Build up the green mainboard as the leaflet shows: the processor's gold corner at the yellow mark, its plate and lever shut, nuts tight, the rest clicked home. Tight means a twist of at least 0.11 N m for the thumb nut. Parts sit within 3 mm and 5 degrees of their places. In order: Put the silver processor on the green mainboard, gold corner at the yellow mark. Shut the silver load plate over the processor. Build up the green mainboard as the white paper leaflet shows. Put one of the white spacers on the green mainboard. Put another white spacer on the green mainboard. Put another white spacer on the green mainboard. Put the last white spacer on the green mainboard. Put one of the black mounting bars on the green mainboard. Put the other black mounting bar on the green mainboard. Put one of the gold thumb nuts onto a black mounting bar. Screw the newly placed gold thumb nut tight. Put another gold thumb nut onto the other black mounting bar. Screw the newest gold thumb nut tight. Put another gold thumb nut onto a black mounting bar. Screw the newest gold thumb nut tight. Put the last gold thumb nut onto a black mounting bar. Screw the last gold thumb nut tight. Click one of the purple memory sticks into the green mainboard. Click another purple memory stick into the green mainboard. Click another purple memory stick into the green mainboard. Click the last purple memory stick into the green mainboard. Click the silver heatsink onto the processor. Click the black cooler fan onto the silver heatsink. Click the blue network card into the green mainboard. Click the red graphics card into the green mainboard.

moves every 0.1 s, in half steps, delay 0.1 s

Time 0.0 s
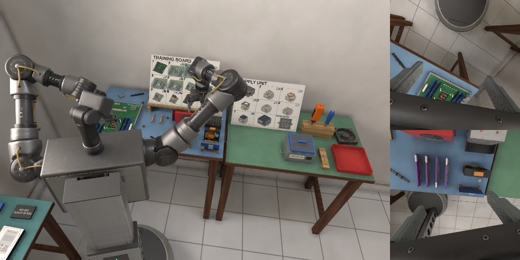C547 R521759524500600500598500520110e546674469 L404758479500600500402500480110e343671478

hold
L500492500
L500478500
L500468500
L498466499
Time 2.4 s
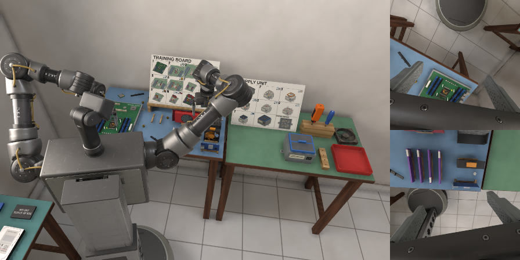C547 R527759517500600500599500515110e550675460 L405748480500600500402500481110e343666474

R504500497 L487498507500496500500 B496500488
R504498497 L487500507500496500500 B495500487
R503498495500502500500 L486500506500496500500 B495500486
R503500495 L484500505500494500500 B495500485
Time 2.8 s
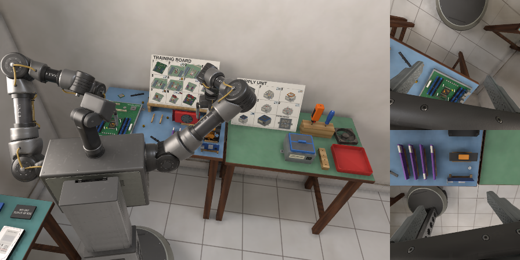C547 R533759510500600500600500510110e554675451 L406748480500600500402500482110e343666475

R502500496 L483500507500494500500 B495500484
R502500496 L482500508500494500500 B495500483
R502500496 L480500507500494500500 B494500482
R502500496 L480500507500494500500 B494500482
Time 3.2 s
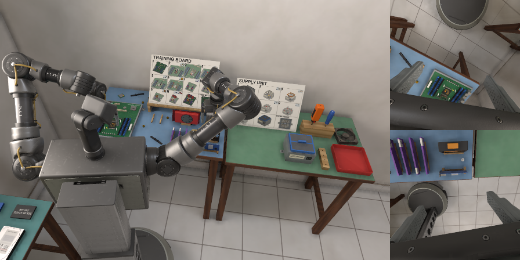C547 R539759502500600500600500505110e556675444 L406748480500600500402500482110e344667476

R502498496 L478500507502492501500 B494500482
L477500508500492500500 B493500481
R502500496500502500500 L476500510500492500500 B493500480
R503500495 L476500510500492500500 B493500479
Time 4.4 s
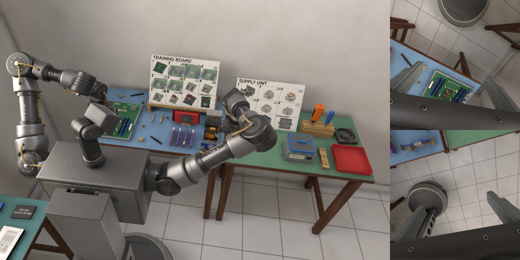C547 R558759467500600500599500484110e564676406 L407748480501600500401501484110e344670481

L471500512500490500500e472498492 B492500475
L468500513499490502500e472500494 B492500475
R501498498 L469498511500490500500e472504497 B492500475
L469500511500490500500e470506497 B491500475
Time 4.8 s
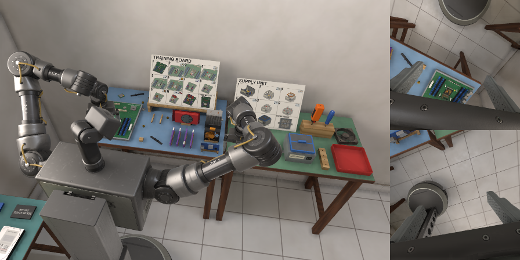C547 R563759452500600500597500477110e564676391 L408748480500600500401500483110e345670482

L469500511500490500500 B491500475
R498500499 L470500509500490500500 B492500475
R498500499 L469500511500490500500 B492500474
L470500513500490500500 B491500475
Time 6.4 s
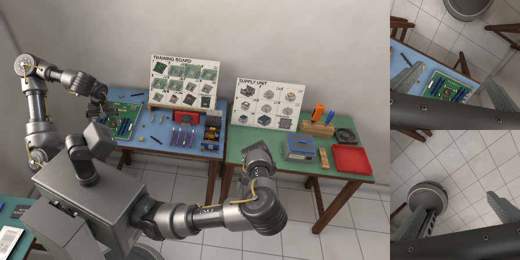C547 R572759395500600500586500449110e556676336 L408748480500600500402500483110e346676489

R499500502500498500500 L473500508500490500500 B493500479
R498500504 L475500509500492500500 B493500480
R500500504 L475500509500492500500 B493500481
R500498504 L475498509500492500500 B494500482
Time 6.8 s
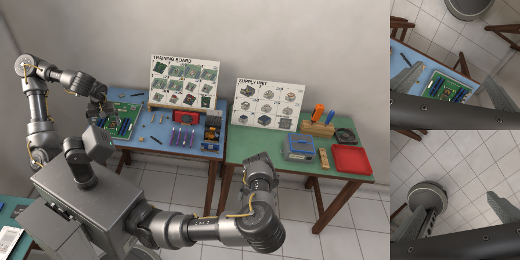C547 R572759382500600500583500445110e552676325 L407748480500600500402500482110e346677490

R498500504 L476500507500492500500 B494500483
R498500504 L477500506500494500500 B494500483
R500500504 L477500506502494501500e478498490 B495500484
R501500503500498500500 L478500507502492501500e479496489 B495500485
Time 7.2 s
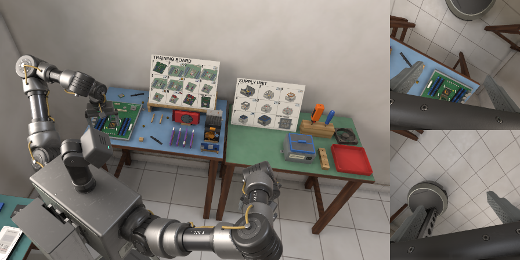C547 R571759373500600500580500440110e548676316 L407748480501600500402501482110e345679491

R501500503 L480500507500492500500e478498490 B495500486
R500498504 L481500506499494502500e479500493 B495500486
R499498506 L481500506500496500500e481500492 B496500487
R500500504 L481500506500494500500e480502494 B496500488
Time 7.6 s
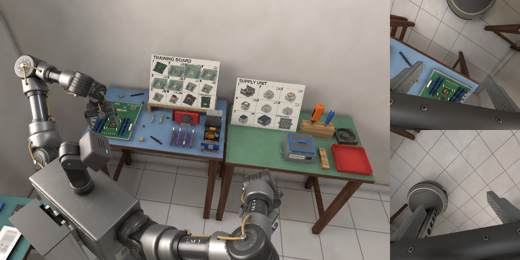C547 R570759365500600500578500438110e544675309 L406748480500600500402500481110e345679490

R500500504 L484498505500494500500e480500494 B496500490
R500500504500498500500 L485500503500496500500e485500494 B497500491
R500500504 L485500503500496500500e485500494 B497500491
R502500505 L486500504500496500500e487500495 B497500492
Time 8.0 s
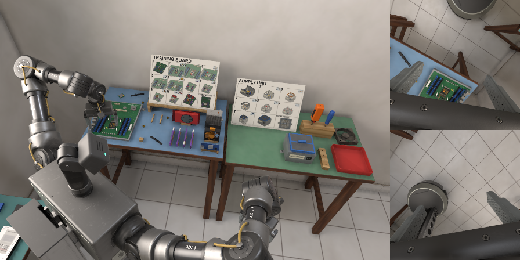C547 R569759359500600500576500435110e542675304 L405748479500600500402500481110e344679490

R500500504 L489500503500496500500e488500496 B497500493
R500500504 L489500503 B498500494
R500500504 L490500502500498500500 B499500495
R499500506500498500500 L492500502500496500500 B499500497
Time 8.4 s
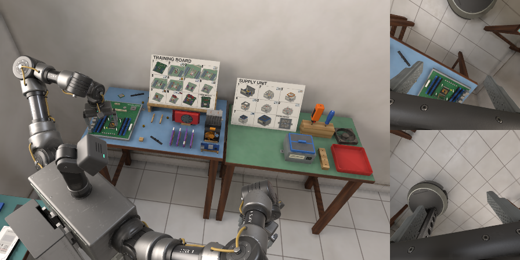C547 R568759356500600500575500434110e540675302 L405748479501600500402501480110e343679489

R501500507 L492500502 B499500498
R500500504 L493500501 B499500498
R500500504 L499500497
L501500494 B502500499
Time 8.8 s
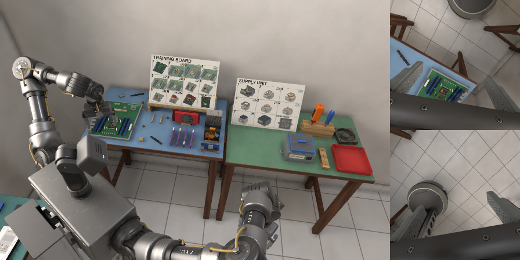C547 R568759355500600500575500434110e539674301 L404748480501600500402501479110e342680490

L494500490 B506500498
R502500501 L486500488 B509500497
R500500500 L482500486 B511500496
R499500497 L481500485 B511500496
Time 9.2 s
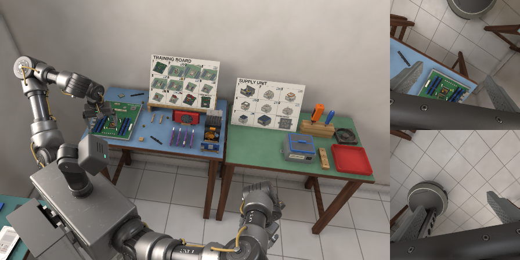C547 R569759356500600500575500433110e540674302 L405748479501600500402501480110e343680491

L484500487 B509500497
L487500491499498502500e490496493 B506500498
R499498502
R498498504 L495498497
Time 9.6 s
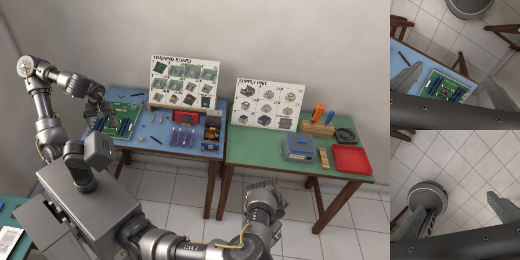C547 R572759357500600500574500433110e542675303 L405748480500600500402500480110e344680494

hold
R499500502500498500500
R501500503
L500500500
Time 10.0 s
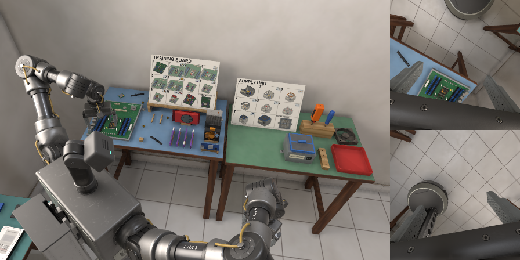C547 R572759358500600500574500433110e542674304 L404748479500600500402500480110e343680493

hold
hold
hold
R500492500e500494500 L500494500e500494500
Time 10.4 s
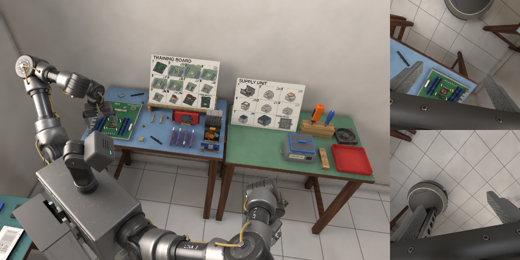C547 R572759358500600500574500433110e542674304 L404748479500600500402500480110e343680493

R500480500e500480500 L500480500e500480500
R500464500e500464500 L500464500e500464500
R498452499e497454501 L500452500e501454498
R498448499e496452500 L498448499e499454497
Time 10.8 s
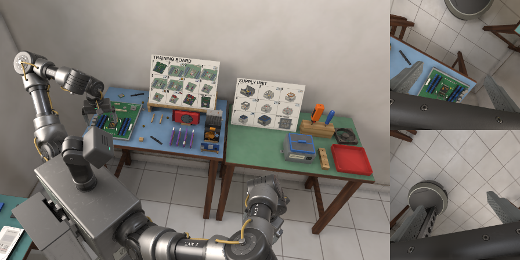C547 R572753358500600500574500433110e542670304 L404742479500600500402500480110e343676493

R500450500e497454501 L498450499e499456497
R500458500e500458500 L500458500e500458500
R500460500e502460501 L502460501e502458501
R500460500e502458501 L500458500e500458500
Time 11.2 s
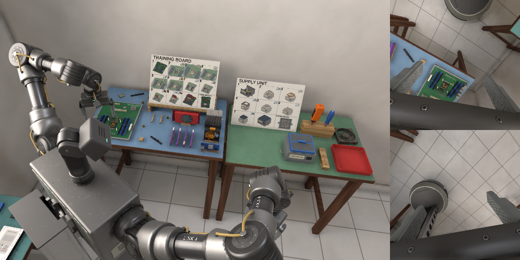C547 R572743358500600500574500433110e542660304 L404732479500600500402500480110e343666493

R500466500e504462500 L500464500e499460502
R500480500e504474500 L498480499e500472504
hold
R500500500
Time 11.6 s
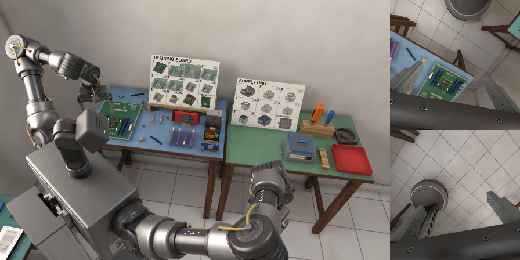C547 R572737358500600500574500433110e542652304 L404726479500600500402500480110e343658493

hold
hold
hold
B502500500
B509500498
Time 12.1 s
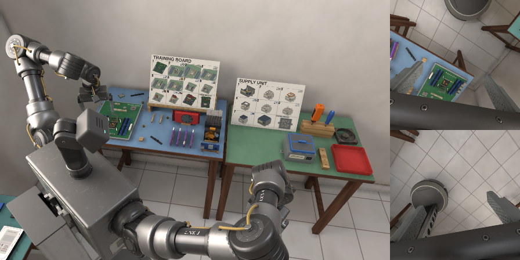C547 R572737358500600500574500433110e542652304 L404726479500600500402500480110e343658493

B518500495
B528500493
B537500492
B545500490
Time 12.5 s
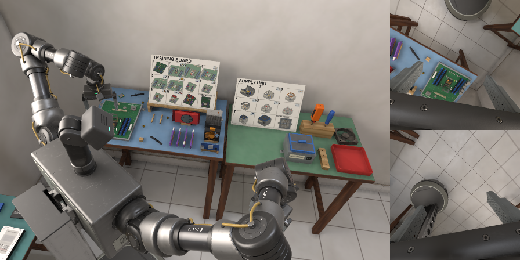C547 R576736360500600501574500432110e546652308 L410726484500600500402500482110e350658499

B552499487
B557499485
B561499486
B566499485
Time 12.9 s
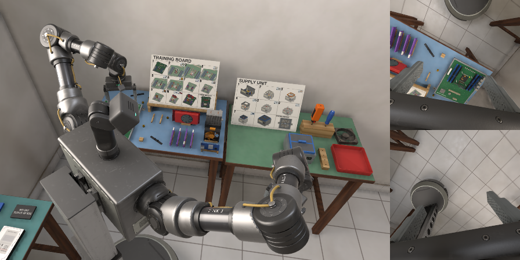C547 R591737371500600500571500429110e559652319 L430726501500600500401500485110e370658518

B569499483
B568499484
B567499484
B565499484
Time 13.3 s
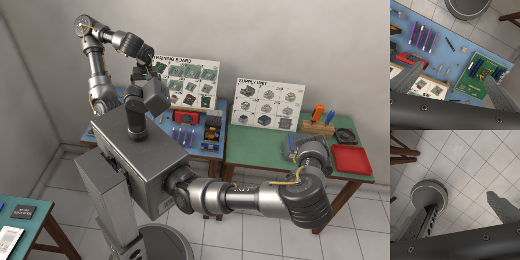C547 R612737384500600500567500426110e577652333 L457726522500600500400500490110e398658541

B561499485
B556499487
B550499488
B543500490
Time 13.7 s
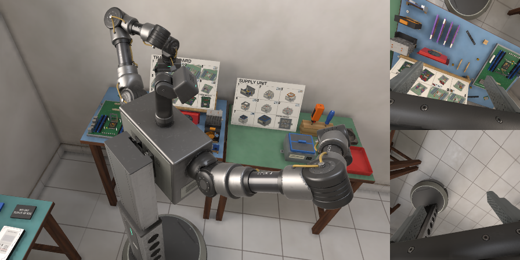C547 R631737394500600500564500423110e594652345 L483726539500600500400500495110e424658561

B535500493
B527500493
B517500494
B507500498
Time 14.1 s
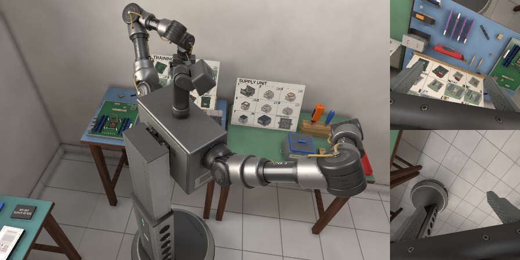C547 R643737401499600500562500421110e604652353 L499726549500600500400499497110e440658573

hold
hold
hold
hold
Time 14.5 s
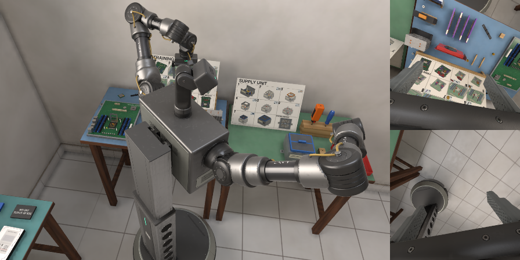C547 R643737401500600500562500421110e605652353 L500726549500600500400500498110e442658574

hold
L497508514e489504499
L487516529e478508499
L477522542e470514502
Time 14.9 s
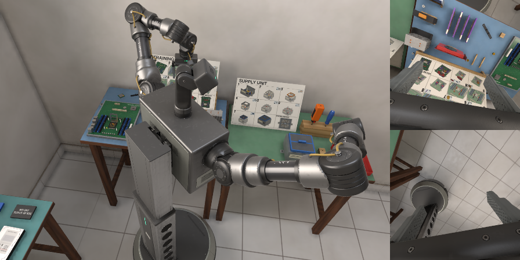C547 R644737401499600500562501421110e605652353 L500727551500600500400500498110e441658574

L475532550500496500500e469522506
L481560549500478500500e478540515
L485588542502456501460e488556527
L486608535502440501460e495568534
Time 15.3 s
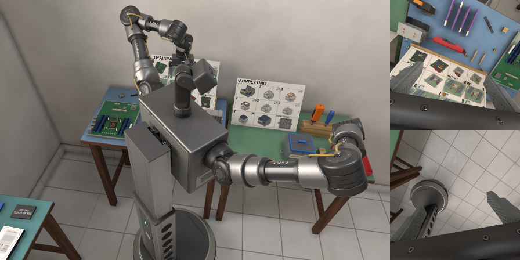C547 R643737401500600500562500421110e605652353 L495735561500600499400500491110e435664576

L485620533502430501460e495574536
L481626531503426499460e496578529
L477628531503424499460e491580525
L470626527501422498460e480580516
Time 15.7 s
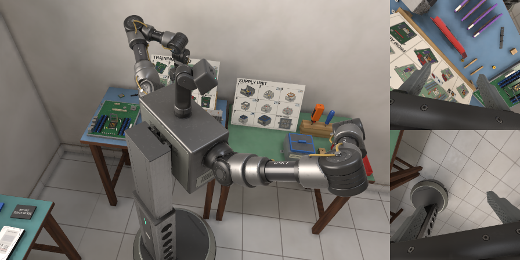C547 R644737401500600500562501421110e605652353 L492761568499600500417499444076e435680583

L457624525501418498474e464588508
L439614520501414498500e438604494
L422602515503410499500e418608479
L406578511502406501500e398590457
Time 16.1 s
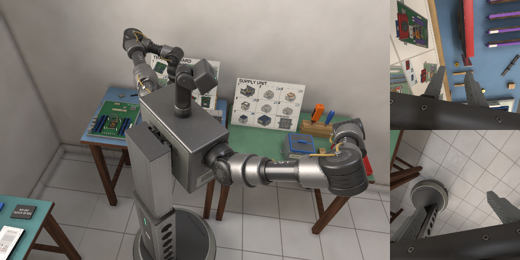C547 R644737401500600500562501421110e605652353 L483787574500600499463499407035e427699585

L399550507500406500500e392566440
Re500498500 L403524507501404498500e398540432
Re500498500 L410502511502404501500e413510433
Re500500500 L407492514501400503500e420484432
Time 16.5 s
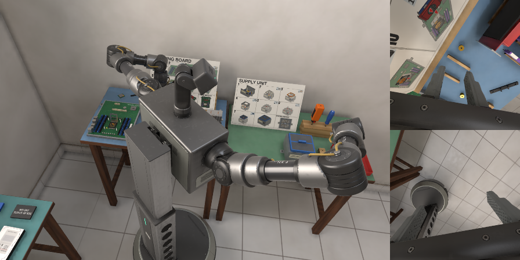C547 R643737401500600500562500421110e605652353 L463799576501600499531499405035e406714573

Re500500500 L413490515502404501500e436464438
Re500500500 L417494519502404501500e451448447
L421498526502406501500e466442457
L425504539499408502500e479460471
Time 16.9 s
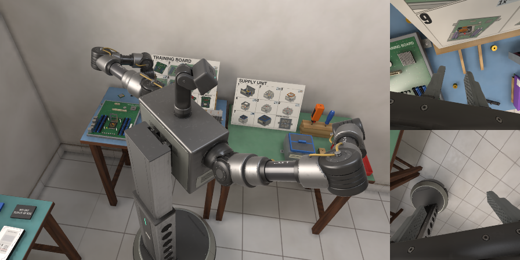C547 R643737401500600500562500421110e605652353 L443798579500600500588500452035e391707559

L430512551499408502500e487484482
L434518555502406501500e492498489
L436518561502406501500e496506495
L436518561502406501500e503510504
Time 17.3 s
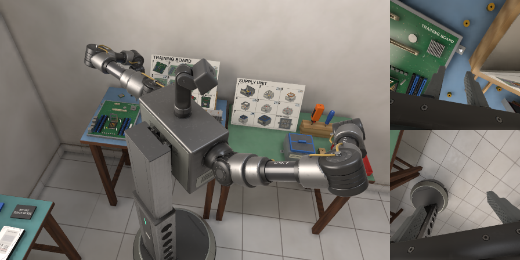C547 R644737401500600500562501421110e605652353 L427800589500600499598500522035e387702554

L437520559502406501500e503516506
L438520560502406501500
L440520561502406501500
L440520561502406501500
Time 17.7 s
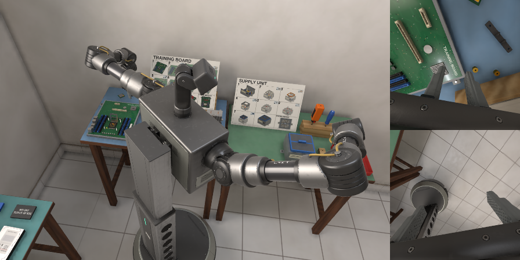C547 R643737401500600500562501421110e605652353 L413804602500600500559500581035e388705556

L440520561500408500500
L438520560500408500500
L439520558501408503500
L448518551501418503500
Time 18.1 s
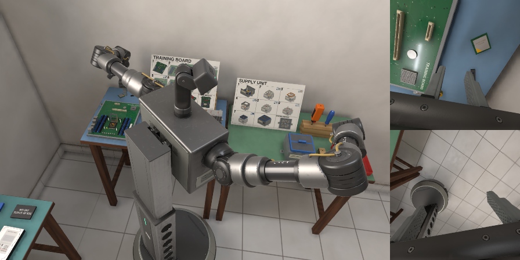C547 R643737401500600500562501421110e605652353 L400809616501600499491501600035e394708563

L458518541502434501500
L471520530502454501500
L482520517501472503500
L492518507
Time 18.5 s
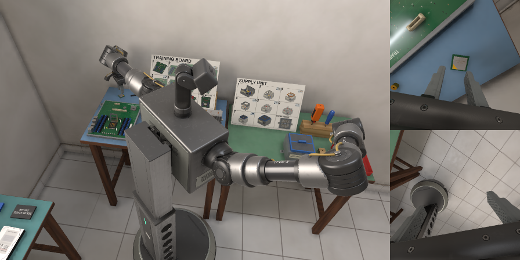C547 R644737401500600500562500421110e605652353 L390813625500600500443500582035e403713571

L498516504500496500500
L500512500
L500506500
hold
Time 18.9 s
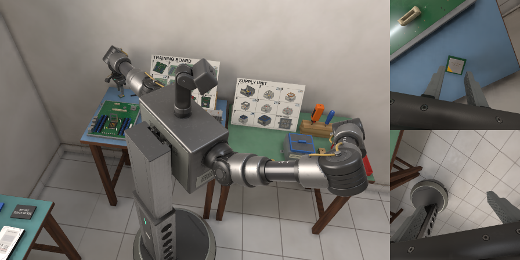C547 R644737401500600500562500421110e605652353 L389816626500600500438500579035e406715573

L500500500
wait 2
L500512500
L499522502500502500500
L499526502
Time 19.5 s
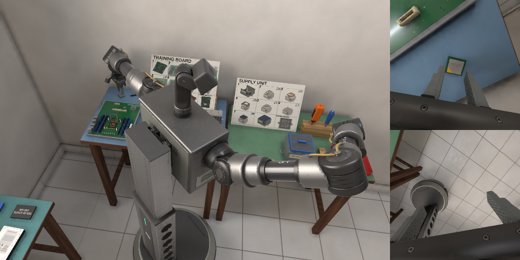C547 R644737401500600500562500421110e605652353 L389818626500600500438500579035e406715574

L500524500
L501518498
L499512497
L498508499
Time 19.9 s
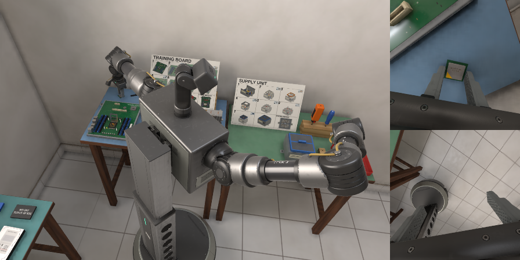C547 R644737401500600500562500421110e605652353 L389823626500600499439500579035e409717575

hold
hold
L500500500500500500491
hold
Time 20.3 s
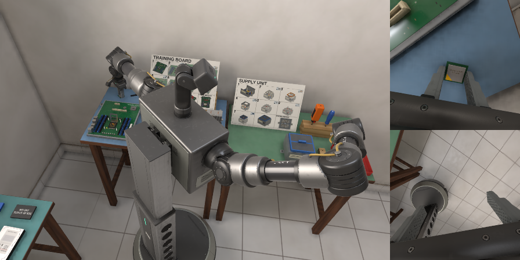C547 R644737401500600500562500421110e605652353 L389824626500600499439500579035e409718575

hold
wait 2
L500502500500500500496
hold
hold
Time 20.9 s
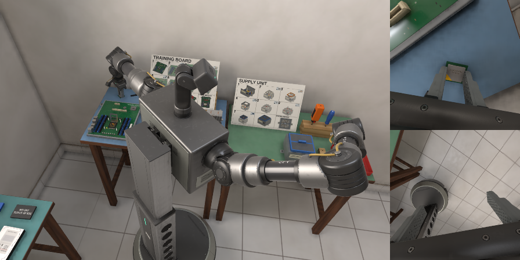C547 R644737401500600500562500421110e605652353 L389824626500600499439500579029e409718575

L500486500
L500470496500504500500
L498458474500520500500
L498454449501540498500
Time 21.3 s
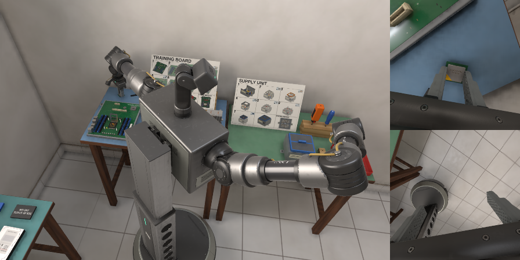C547 R644737401500600500562500421110e605652353 L389821626500600500440500580029e407716574

L494454418499562497500
L493456394498580499500e419436414
L492460387500588500500
L494464388498590499500
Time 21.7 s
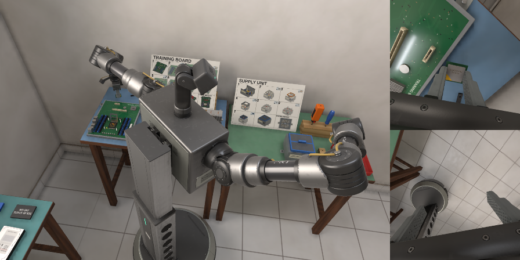C547 R643737401500600500562500421110e605652353 L388811610500600500480500598029e390705559

L494468388498592499500
L495470386498592499500
L494470388498590499500e474438425
L494472388498590499500e481444426
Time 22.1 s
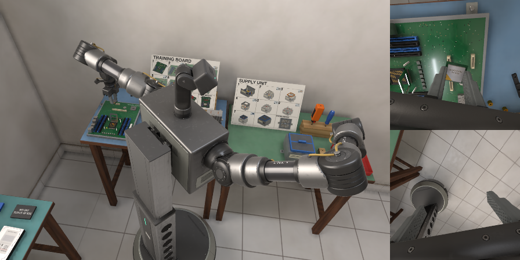C547 R644737401500600500562500421110e605652353 L387804585499600501548500588029e381690541

L494476388499590497500e488446430
L496484393498588499500e493454437
L499500409498580499500e493474453
L505522428498572499500e493496471
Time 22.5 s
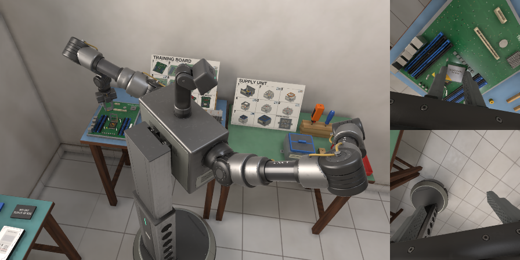C547 R643737401500600500562500421110e605652353 L386799559499600501595500531029e378677524

L513540459498558499500e492520498
L521550482498546499500
L520548493500530500500
L513536498500514500500
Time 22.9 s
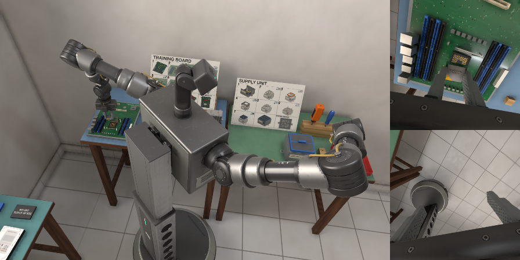C547 R643737401500600500562501421110e605652353 L388806551500600500600500494029e377681525

L507524499500506500500
L503514499
L500510500
L500506500
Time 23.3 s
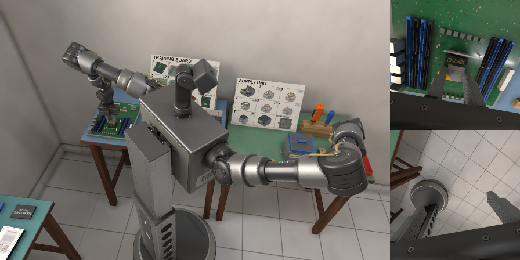C547 R644737401500600500562500421110e605652353 L390812550500600500599500487029e376686528

hold
hold
hold
L498500499
L498502499
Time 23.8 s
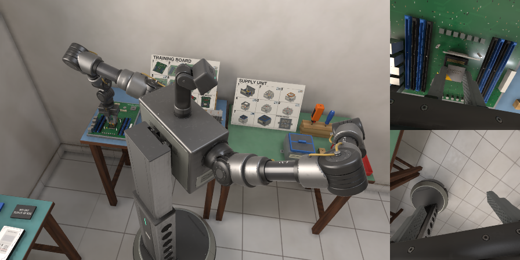C547 R643737401500600500562500421110e605652353 L390813550500600500599500487029e376687528

L498504499
L498506499
L500508500
L500508500
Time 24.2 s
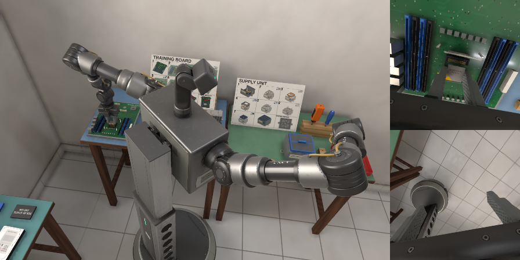C547 R643737401500600500562500421110e605652353 L390814550500600500599500487029e376688528

L500508500
L502510501
L500510500
L500508500
